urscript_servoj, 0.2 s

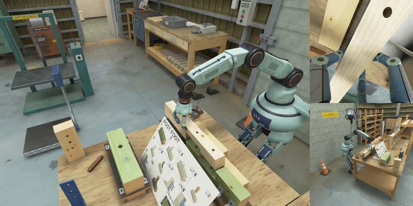R joints 3 48 54 1 71 -5, 633 -34 172, -3 0 -100, 100 4 -3, 54, tips 0 -48 147, 23 16 145, -24 16 145. Torso joints 260. Base. Camera 1048 596 845, -30 -75 -58, -92 39 -2
servoj([0.0539, 0.8375, 0.9379, 0.0101, 1.2460, -0.0926])
rq_move(158)
set_thumb([0.000, -0.048, 0.147])
set_index([0.023, 0.016, 0.145])
set_middle([-0.024, 0.016, 0.145])
set_torso([0.260])
set_base([0.000, 0.000, 0.0000])

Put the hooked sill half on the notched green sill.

servoj([0.0444, 0.8788, 0.9111, 0.0097, 1.2252, -0.0838])
rq_move(190)
set_thumb([0.000, -0.021, 0.141])
set_index([0.010, 0.005, 0.137])
set_middle([-0.011, 0.006, 0.138])
